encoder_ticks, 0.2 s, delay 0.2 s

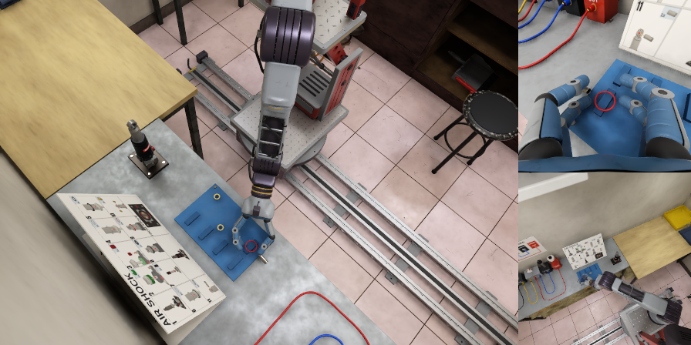R joints -37 80 91 4 -49 90, 697 434 836, 70 47 -54, 55 -83 -1, 43, tips 18 -29 147, 18 30 147, -18 30 146, -18 -30 146. Torso joints 627. Base. Camera 917 601 1907, -34 -27 -90, -70 71 6
1622,2962,3083,2093,1495,3070,43,18,-29,147,18,30,147,-18,30,146,-18,-30,146,627,0,0,2048

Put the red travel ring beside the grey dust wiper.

1622,2962,3083,2093,1495,3070,31,18,-24,146,18,24,146,-18,24,145,-18,-25,145,627,0,0,2048
